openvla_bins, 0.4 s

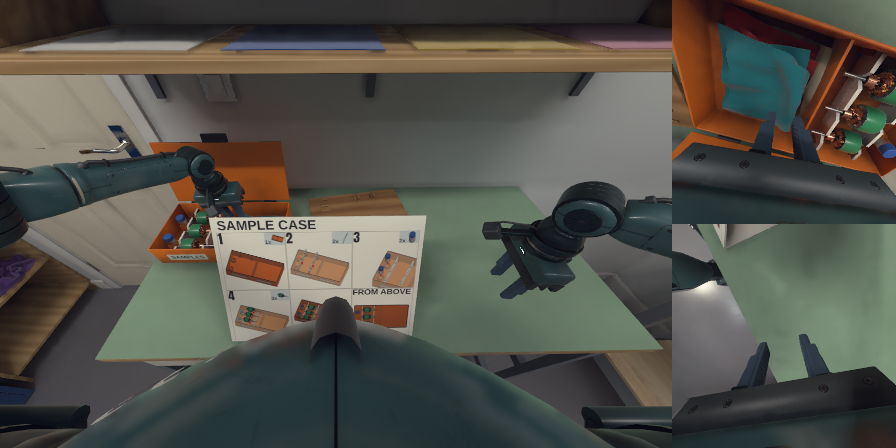R 345 119 462, 0 67 74, 9 -74 67, 42. L -301 -27 675, 6 52 85, -100 8 2, 23. Base. Head 0 48. Camera 577, 0 -67 -74

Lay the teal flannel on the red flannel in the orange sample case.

128 128 128 128 128 128 98 141 123 112 126 125 116 70 128 128 128 128 128
